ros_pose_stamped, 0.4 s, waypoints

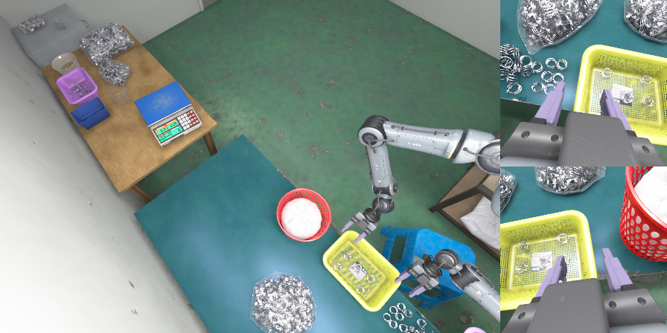R 342 -331 154, 70 1 -71, 1 -100 0, 60. L 340 -39 153, 71 1 -70, 1 -100 0, 60. Base. Camera 776 -441 1377, -24 -35 -91, -75 66 -5
right_pose: {position: {x: 0.3416, y: -0.3308, z: 0.1538}, orientation: {x: -0.925, y: -0.004, z: -0.381, w: 0.003}}
right_gripper: {position: 0.0596}
left_pose: {position: {x: 0.3400, y: -0.0390, z: 0.1526}, orientation: {x: -0.923, y: -0.004, z: -0.386, w: 0.001}}
left_gripper: {position: 0.0596}
base: {forward: 0.0000, left: 0.0000, turn_left: 0.000}

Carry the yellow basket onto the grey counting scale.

right_pose: {position: {x: 0.3230, y: -0.3313, z: 0.1162}, orientation: {x: -0.925, y: 0.000, z: -0.381, w: 0.001}}
left_pose: {position: {x: 0.3225, y: -0.0405, z: 0.1158}, orientation: {x: -0.924, y: 0.000, z: -0.382, w: -0.002}}
base: {forward: 0.0000, left: 0.0002, turn_left: 0.000}
